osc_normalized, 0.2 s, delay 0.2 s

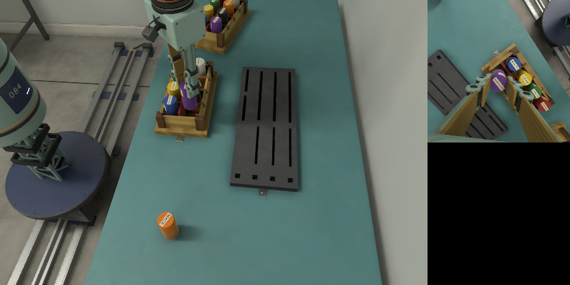R 771 -71 153, 0 0 -100, -72 69 0, 37. Camera 968 -684 775, -13 56 -82, 99 14 -5

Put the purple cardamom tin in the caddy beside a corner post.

[0.000, 0.000, -0.150, 0.000, 0.000, 0.000, 0.64]
